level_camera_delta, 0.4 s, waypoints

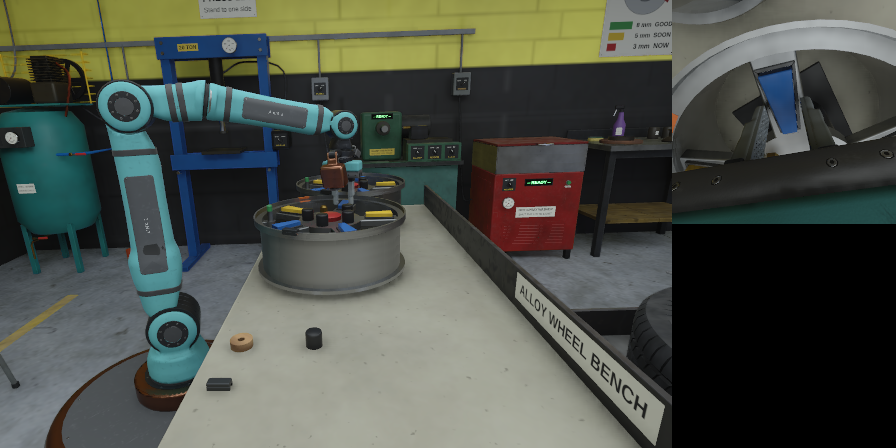R 13 272 1173, 0 100 0, 95 0 -31, 36. Base. Camera 435, -1 28 96, 100 3 0

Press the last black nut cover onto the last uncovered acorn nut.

R499487486500500500500 B500500500
